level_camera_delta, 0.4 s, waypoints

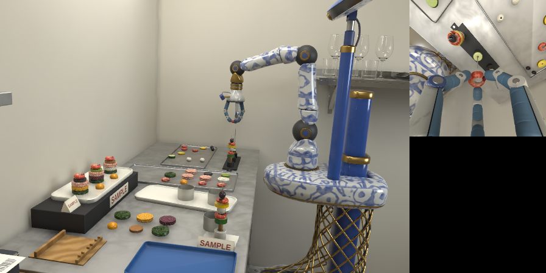R 159 273 1816, 0 100 0, -14 0 99, 29, tips 0 -22 146, 19 11 146, -21 12 146. Base. Camera 498, 1 20 98, 100 -4 0

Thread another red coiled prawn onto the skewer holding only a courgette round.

R499551501500500500486t500505498i494496497m507496498 B500499500
